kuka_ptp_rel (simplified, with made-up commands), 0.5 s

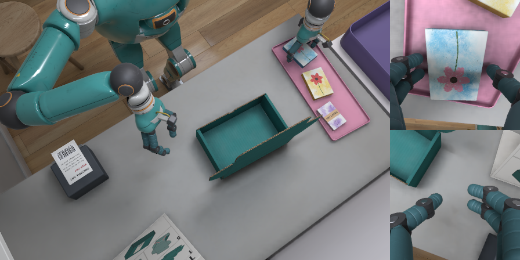R joints 106 81 -45 119 -92 93 -57, 527 -215 1024, 46 9 -88, 47 -87 16, 33, tips 0 -26 145, 12 25 147, -12 24 147. L joints 77 95 -47 116 -87 83 -41, 461 355 842, 6 1 -100, 9 -100 0, 84, tips 0 52 145, 12 -49 146, -12 -50 147. Torso joints 367. Base. Camera 772 -307 1948, -24 17 -96, 56 83 1

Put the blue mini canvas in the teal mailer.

R: GRIP(33.7)
L: PTP_REL {A1 0.13, A2 -0.18, A3 0.00, A4 -0.02, A5 -0.05, A6 0.15, A7 0.14}
L: GRIP(75.3)
L: SET_thumb({thumb_x 0.0, thumb_y -3.8, thumb_z 0.0})
L: SET_index({index_x 0.0, index_y 6.1, index_z 0.3})
L: SET_middle({middle_x 0.0, middle_y 4.3, middle_z 0.0})
